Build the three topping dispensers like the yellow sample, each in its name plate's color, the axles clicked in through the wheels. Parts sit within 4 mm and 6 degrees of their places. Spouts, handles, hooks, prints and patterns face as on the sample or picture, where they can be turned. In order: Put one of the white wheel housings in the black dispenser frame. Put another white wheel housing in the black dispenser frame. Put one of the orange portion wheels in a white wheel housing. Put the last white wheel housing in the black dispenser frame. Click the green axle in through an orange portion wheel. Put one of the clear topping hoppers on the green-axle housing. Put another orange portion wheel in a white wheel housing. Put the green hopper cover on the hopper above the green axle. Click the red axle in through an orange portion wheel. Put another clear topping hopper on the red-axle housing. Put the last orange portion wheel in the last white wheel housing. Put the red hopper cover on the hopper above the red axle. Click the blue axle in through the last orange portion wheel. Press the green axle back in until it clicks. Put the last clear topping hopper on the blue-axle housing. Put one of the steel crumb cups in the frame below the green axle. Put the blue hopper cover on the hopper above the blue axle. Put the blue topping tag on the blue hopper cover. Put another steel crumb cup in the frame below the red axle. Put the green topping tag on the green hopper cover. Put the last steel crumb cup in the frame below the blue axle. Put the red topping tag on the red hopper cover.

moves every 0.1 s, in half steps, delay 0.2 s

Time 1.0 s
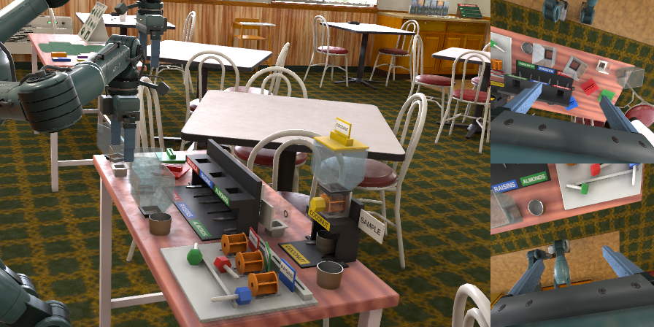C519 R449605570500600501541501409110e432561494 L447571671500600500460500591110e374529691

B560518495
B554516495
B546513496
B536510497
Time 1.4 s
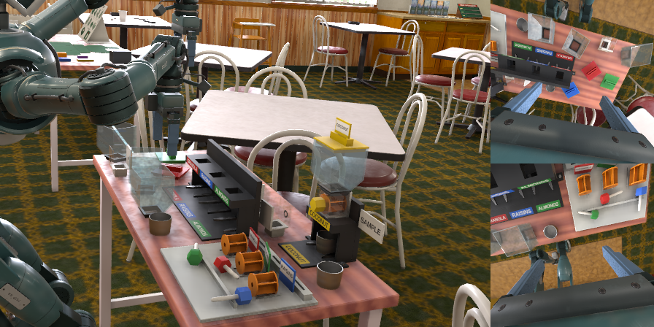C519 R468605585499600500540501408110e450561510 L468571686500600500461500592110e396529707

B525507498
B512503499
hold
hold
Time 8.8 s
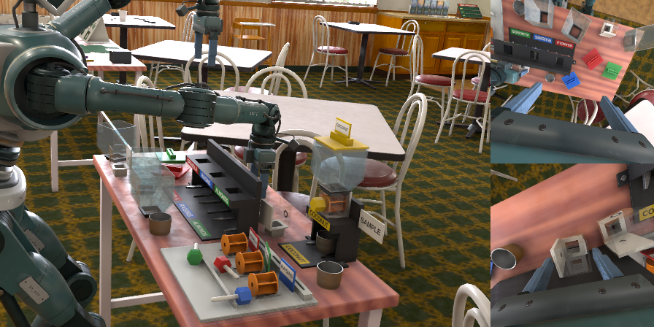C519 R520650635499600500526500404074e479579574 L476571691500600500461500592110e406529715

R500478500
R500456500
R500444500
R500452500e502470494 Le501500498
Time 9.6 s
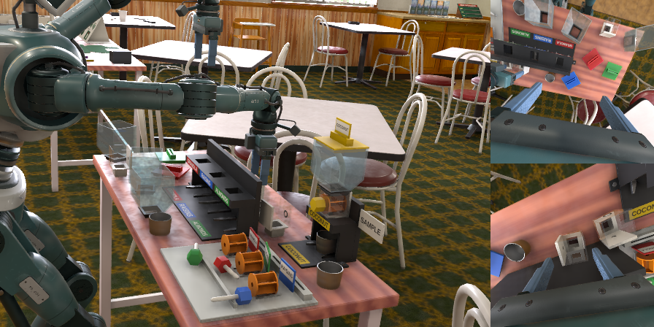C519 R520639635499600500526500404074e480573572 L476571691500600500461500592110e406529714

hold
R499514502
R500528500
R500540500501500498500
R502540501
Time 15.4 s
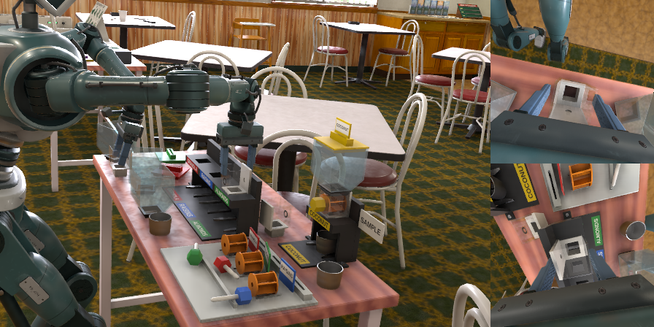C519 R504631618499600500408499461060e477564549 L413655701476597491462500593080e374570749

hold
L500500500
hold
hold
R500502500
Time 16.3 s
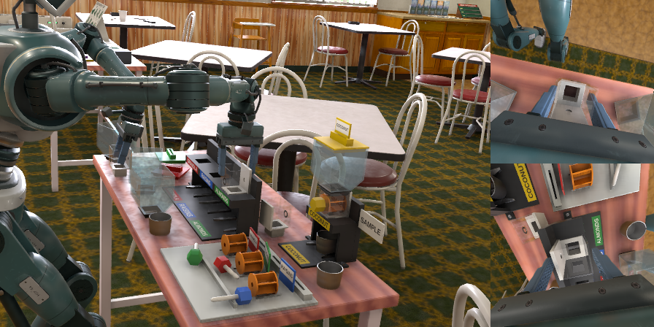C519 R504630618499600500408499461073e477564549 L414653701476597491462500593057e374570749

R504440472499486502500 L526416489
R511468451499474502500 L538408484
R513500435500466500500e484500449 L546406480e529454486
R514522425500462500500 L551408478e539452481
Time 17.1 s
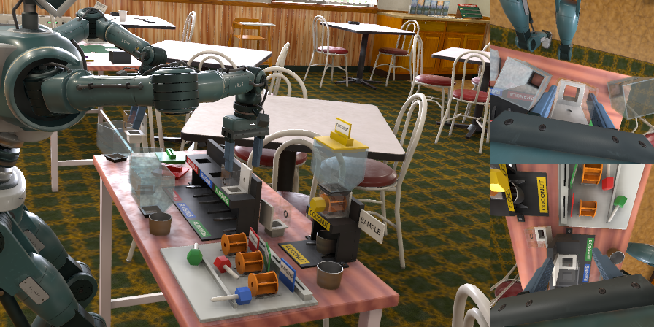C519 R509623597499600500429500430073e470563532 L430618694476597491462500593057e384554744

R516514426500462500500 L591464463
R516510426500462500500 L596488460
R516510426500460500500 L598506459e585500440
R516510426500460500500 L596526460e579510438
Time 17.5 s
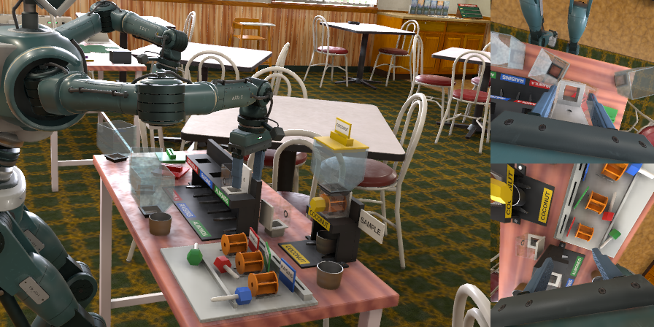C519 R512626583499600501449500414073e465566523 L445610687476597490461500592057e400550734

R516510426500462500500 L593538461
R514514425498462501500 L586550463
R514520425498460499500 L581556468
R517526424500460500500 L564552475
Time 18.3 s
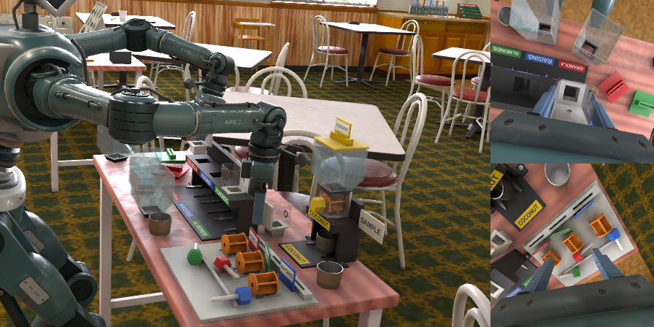C519 R519635550500600500506500400073e455571511 L477624673476596490461500592057e424561712

R515550431500464500500
R512542441500470500500
R509530457498478499500
R504516478499488498500
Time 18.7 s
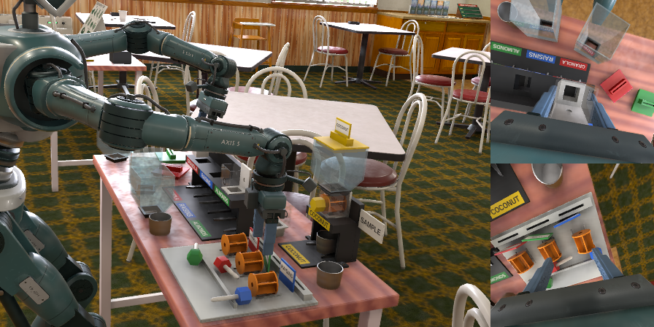C519 R522646535499600500531501405073e453574510 L477624673476597490461500592057e424561712

hold
R500500500
hold
R500500500500500500460 L502502501
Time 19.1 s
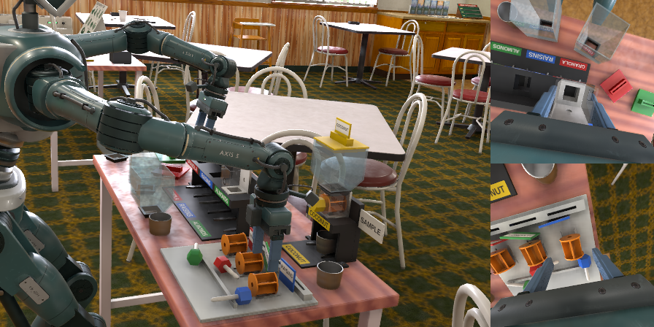C519 R522648532500600500536500407073e453574509 L477624673476597490461500592057e424561712

R502506501500500500460 L508508502501498498500
R502514501500500500460 L512518502
R502520501499500502460 L512520502
R502520501499500502463 L508520502
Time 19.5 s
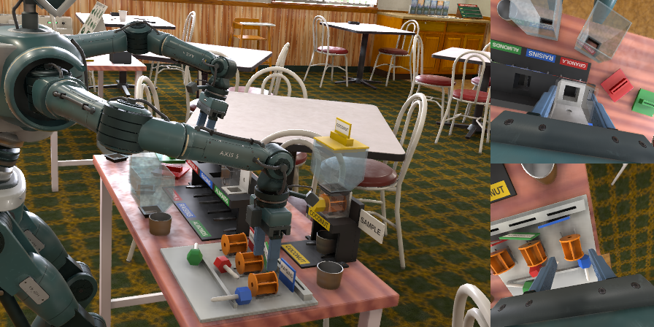C519 R522649533500600500536500407047e453575510 L479627673477597490460500592057e425562711

R502520501 L504522501
R500522500 L500526500
R502526501 L500530500
R500528500 L500530500
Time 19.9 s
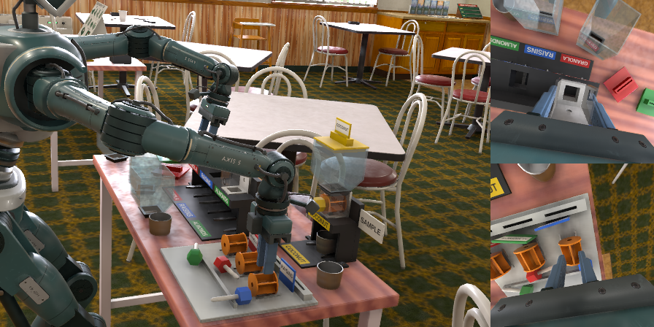C519 R523654533499600500536500407014e455576511 L479632674477597490460500592057e425565710

R499518502 L500520500
R500506500
hold
hold
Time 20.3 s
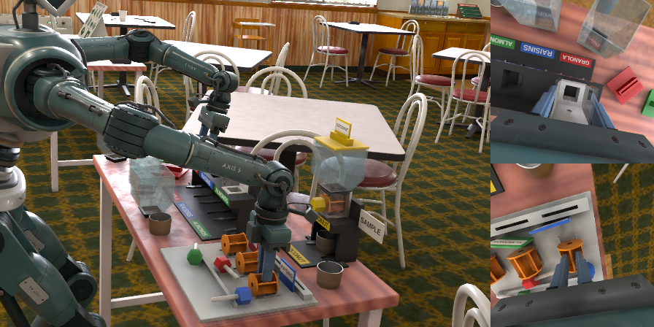C519 R523657533499600500536500407014e456577512 L480635674477597490460500592057e426567710

R500500500502502501485 L500502500500500500515
hold
hold
hold
R500496500 L500496500
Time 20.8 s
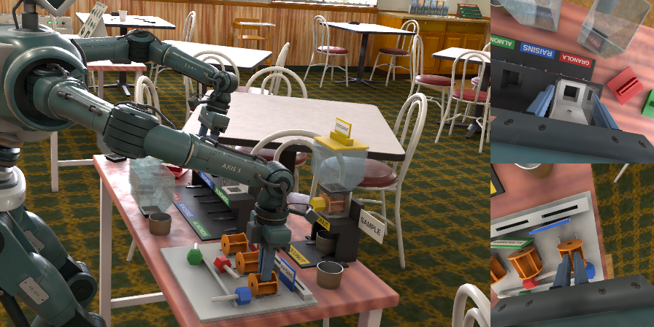C519 R523657533499600501536501407002e456577512 L479635674477597490460500592072e426567710

R500478500 L504478501
R499454504e494482492 L506456502
R497430518 L507432504
R491414535500498500500 L507420504500498500500
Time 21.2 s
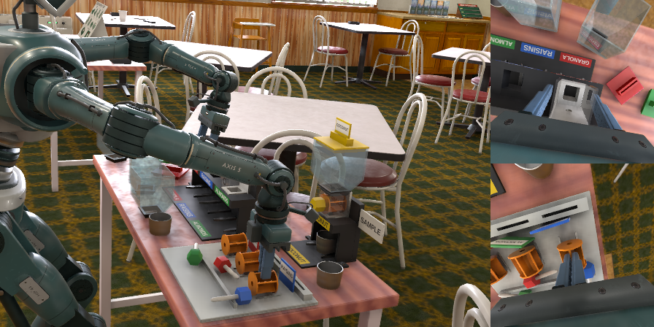C519 R523653533499600501535501407002e455575511 L480631674477597490460500592072e426565710

R489406549 L499426504499490504500
R488404555 L485444502496482507500
R488404559 L470472503495474511500e480482523
R488406561e512474514 L460496502492468512500
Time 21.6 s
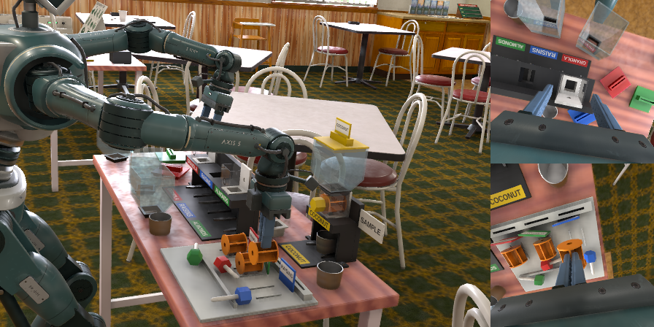C519 R521634542500600500536501407002e453571510 L480616674475596487454500589072e424558711

R485410564500498500500e516470517 L456508499492466512500
R484416574e518468522 L454510499490464512500
R481432584 L455508497490466512500
R480446594499498502500 L456508499488466511500
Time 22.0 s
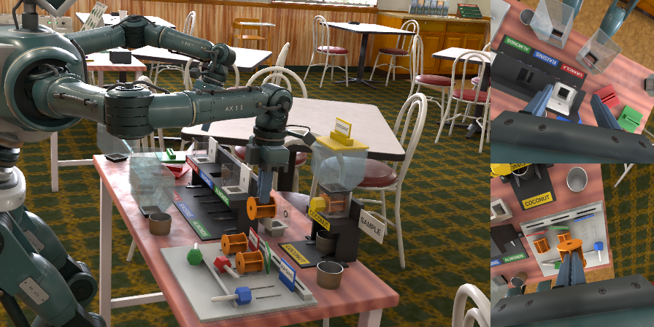C519 R518617554500600500537500407002e456566513 L472616675472593477437500578072e418557719

R477466604 L459504498489464509500
R476484608 L459502498489464509500
R475498610 L459500498487466509500
R475506610501498498500e533482556 L459500498488466507500
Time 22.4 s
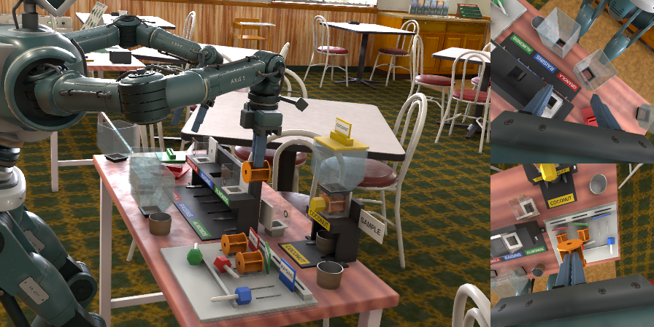C519 R513607577499600500538500407002e463561522 L462618674474588461417500556072e410559729

R475512610e532484560 L461502499488466507500
R476516608e532488566 L461504499486466506500
R476524606e531496570 L462510501486466504500
R477526602502498501500e529500571 L462514501486464504500
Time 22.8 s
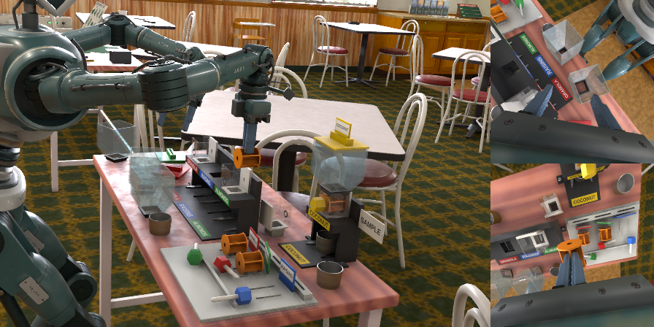C519 R509608597500600499539500408002e470558535 L454618674480584449407500537072e399561738

R481524582e521500561 L460520500486464504500
R486516559e514502544 L461524499485466502500
R493510531 L463528499485466502500
L466526500487468500500
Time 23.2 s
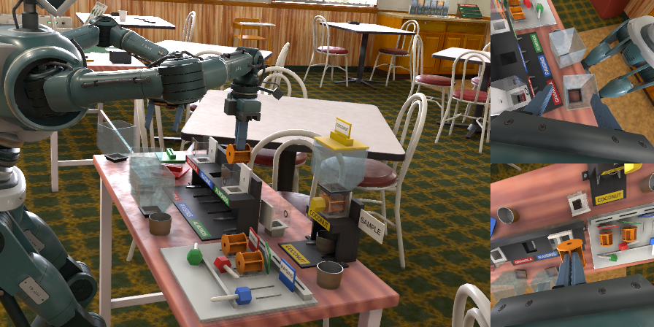C519 R504614617499600500539500408002e475558548 L445622674495577436400501509072e385565746

L472522502489474501500
L479516500492482500500
L489508501496490499500
L496502501498496499500
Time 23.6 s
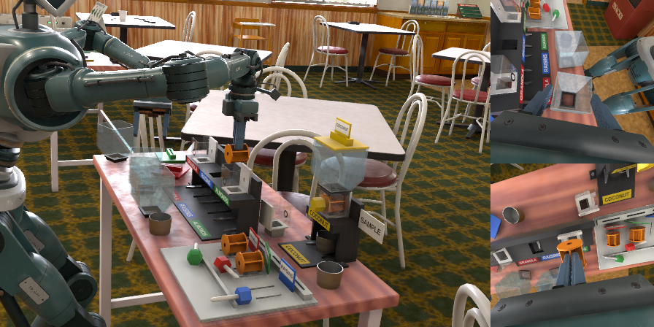C519 R504614618499600500539501408002e476559549 L440627674507572431400500491072e373569749

hold
hold
R502512501
R502526501
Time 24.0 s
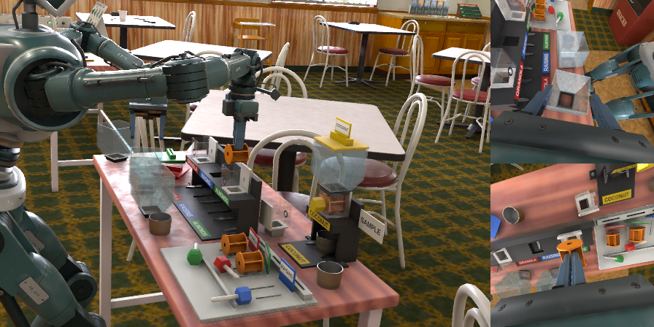C519 R504614618499600500539501408002e476559548 L439627674509571430401500488072e371569750

R502530501499498502500
R502526501
R500528500
R500536500
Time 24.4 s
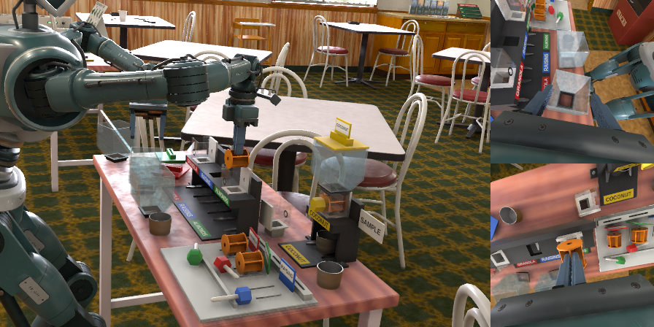C519 R504619618498600500540501408002e476561549 L439627674509571430401500488072e372569750

R500542500
R500544500
R500542500
R500538500
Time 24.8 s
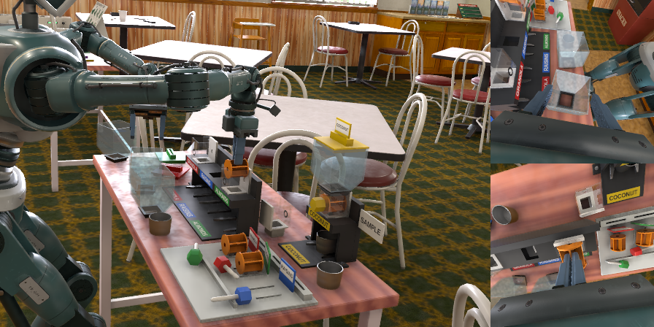C519 R504626618498600500540501408002e477565549 L439627674509571430401500488072e372569750

R500524500
Re501494504
hold
hold
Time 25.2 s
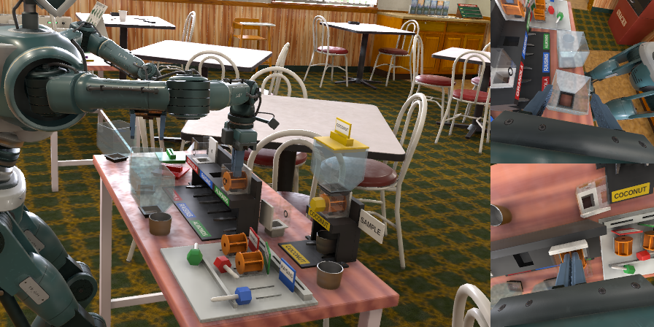C519 R504633618498600500540501408002e477567549 L439627674509571430401500488072e372569750

R500502500498500499511
hold
hold
hold
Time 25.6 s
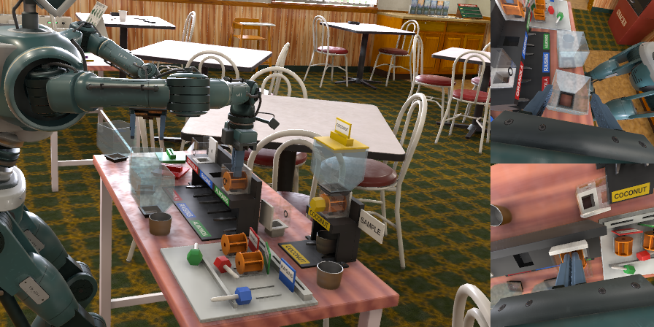C519 R504633618499600499540500408012e477566550 L439627674509571430401500488072e372569750

R500496500
R500478500
R500456500
R502434499502500501500
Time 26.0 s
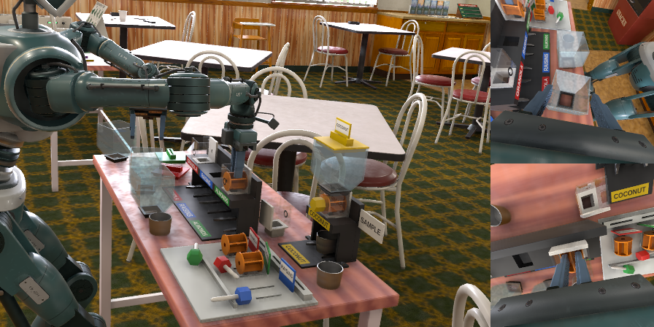C519 R504630618499600499540500408013e477565550 L439627674509571430401500488072e372569750

R513426498
R549450490500498500500
R582486483500494500500
R594526480500494500500
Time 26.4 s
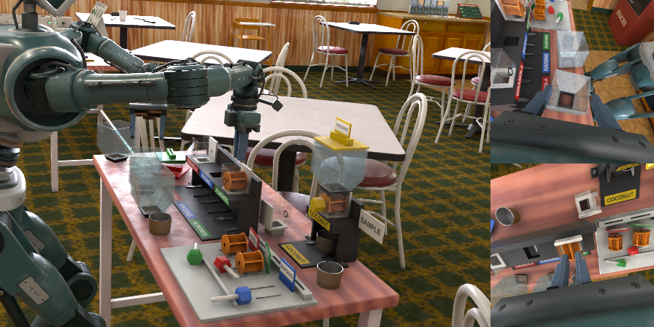C519 R511618617499600500541500409013e476561550 L439627674509571430401501488072e372569750

R585550482501494498500
R569572485e511534533
R553582489501496498500e508532530
R538574493e505530525
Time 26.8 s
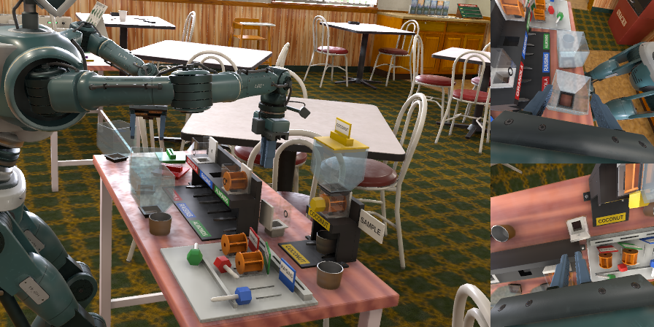C519 R526627614499600500544501410013e479567556 L439627674509571430401501488072e372569750

R526554495e503528518 Le502494499
R514528496 L500500500
R504510499
hold
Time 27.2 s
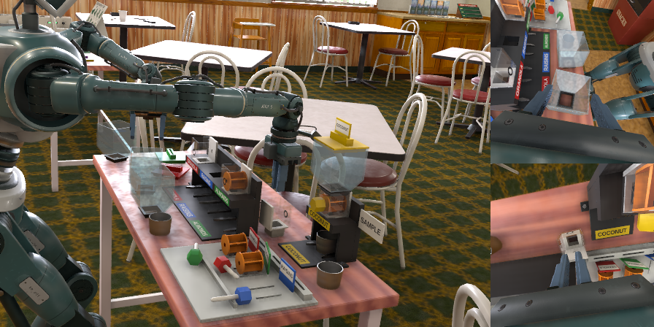C519 R532639612499600500545501411013e479572560 L439627674509571430401501488072e372568750

hold
R500504500500498500540
R500508500500498500540
R500510500500500500540
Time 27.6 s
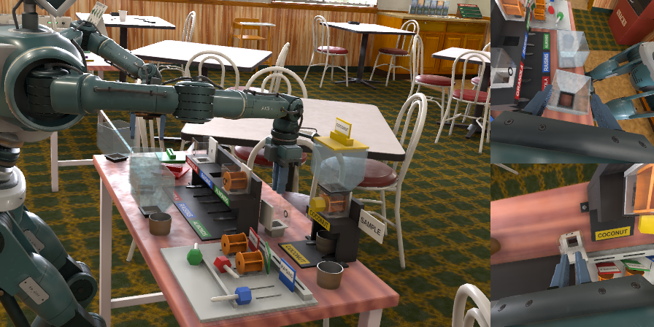C519 R532639612499600500546501411015e479572560 L439627674509571430401501488072e372568750

R499510502500500500540
R500512500498500499540
R500512500498500499538
R502512501
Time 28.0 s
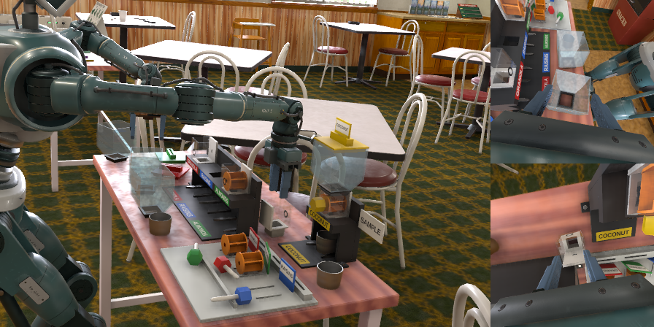C519 R532642613500600500546500411055e479573561 L439627674509571430401500488072e372568750

R502512501
R500518500
R500526500501498498500
R500538500
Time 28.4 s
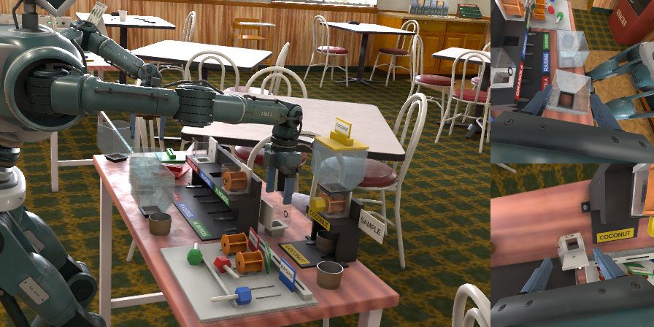C519 R532645613500600500546500411080e479575561 L439627674509571430401500488072e372568750

R500548500
R500550500
R500542500
R500524500
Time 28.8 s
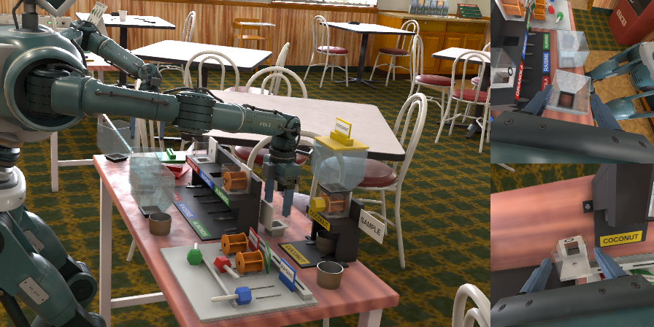C519 R532655613500600500547500412080e479580562 L439627674509571430401500488072e372568750

hold
hold
R500500500
R500500500500500500468
hold
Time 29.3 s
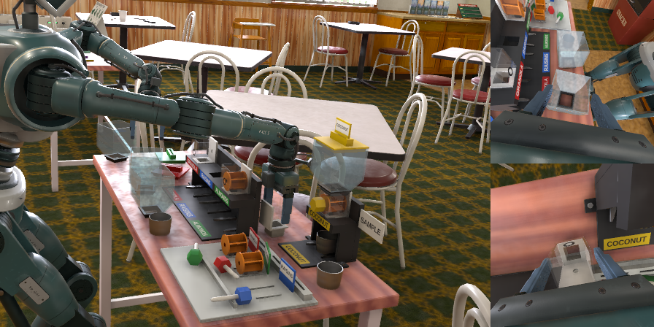C519 R532657613500600500547500412080e479581563 L439627674509571430401500488072e372568750

R500500500
hold
hold
hold
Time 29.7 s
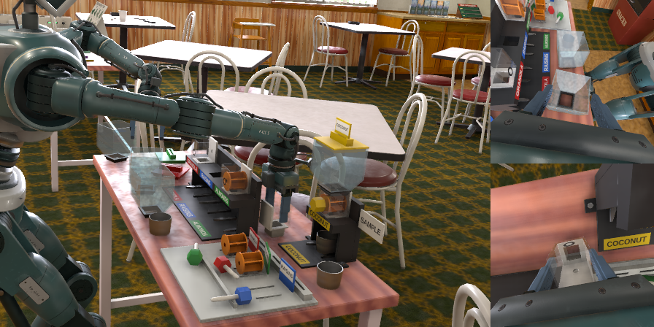C519 R532657613501600500547500412058e479582563 L439627674509571430401500488072e372568750

R500496500
R500478500
R500454500
R500426500e503458490
R500406500e501450490
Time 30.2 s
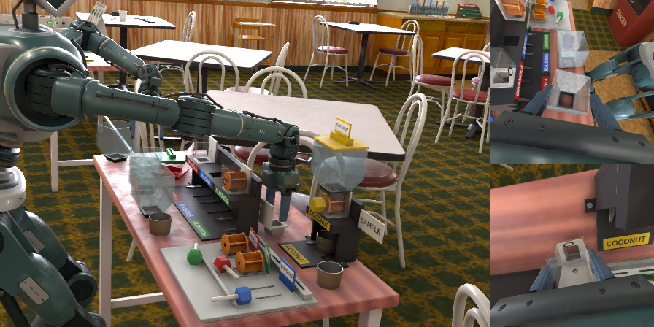C519 R532652613501600500547500412057e479579562 L439627674509571430401500488072e372568750

R500392500e500448492
R499390502e497452495
R496390501499496502500e493446496
R491394502499492502500
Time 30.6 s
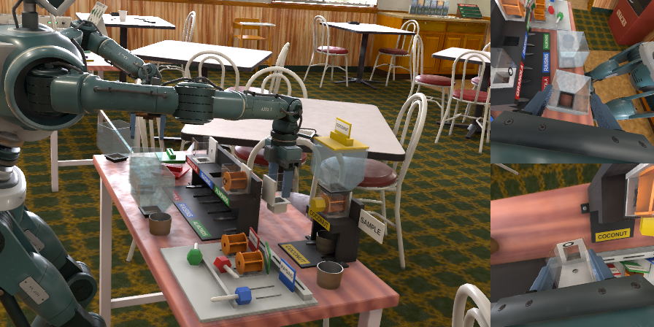C519 R532631613501600500547500412057e479569560 L439627674509571430401500488072e372568750

R480414504500480500500
R467444507500468500500
R461470505500462500500
R461484505500460500500
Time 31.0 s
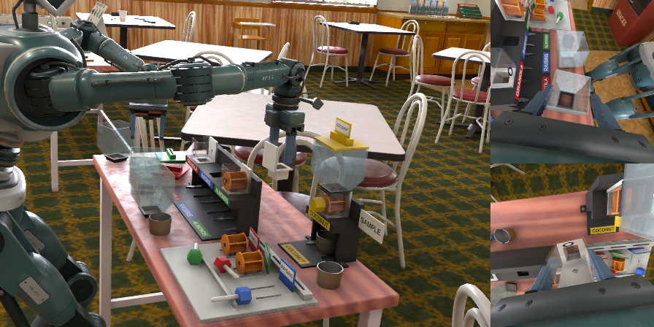C519 R528613614501600500558499419057e478561558 L439627674509571430401500488072e372568750

R463494505500460500500
R463498505499462502500
R463500505499462502500
R461500505500462500500
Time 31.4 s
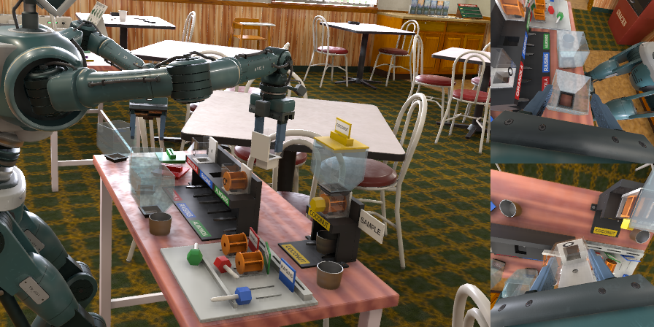C519 R520611615501600500579499439057e477560553 L439627674509571430401500488072e372568750

R460500507500462500500e494492484
R460500507500462500500
R462498507499462502500
R461500505501462502500
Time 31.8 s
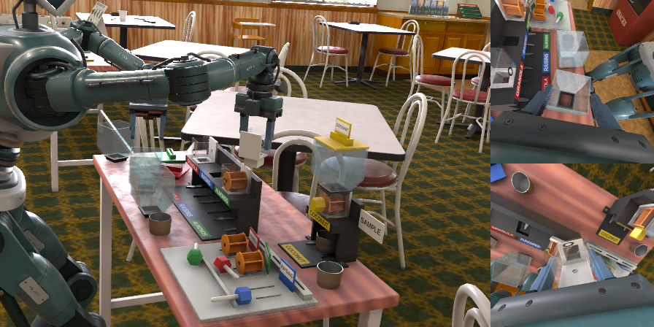C519 R513611616501600500592499460057e476559550 L439627674509571430401500488072e372568750

R461500505502462501500
R461500505500462500500
R460500507500460500500
R460500507499460502500
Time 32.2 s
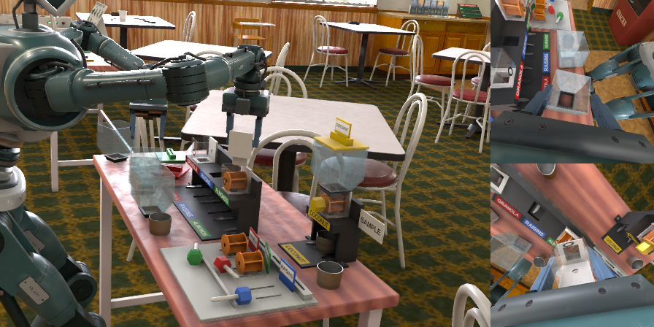C519 R504611617501600501600500490057e475560547 L439627674509571430401500488072e372568750

R461498505499462502500
R463498505500462500500e497494495
R461500505500462500500
R461500505500462500500
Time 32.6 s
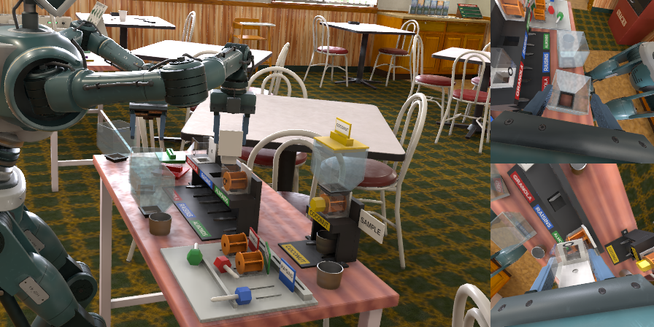C519 R496611618500600501599500515057e475560546 L439627674509571430401500488072e372568750

R462500507500462500500
R462500507500462500500
R460500507499462502500
R461500505499462502500
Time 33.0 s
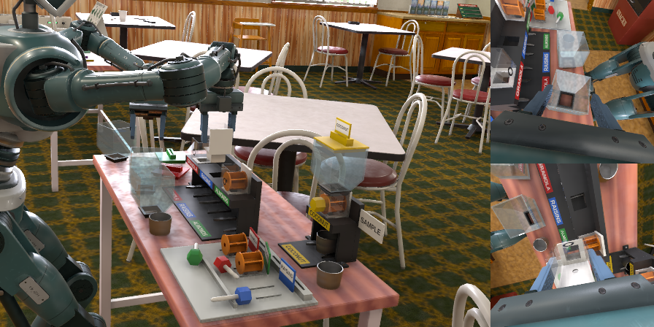C519 R488611619500600501591500542057e475560545 L439627674509571430401500488072e372568750

R467500507500462500500
R472502510500462500500e502496509
R479504514500462500500e503496511
R487508517500462500500
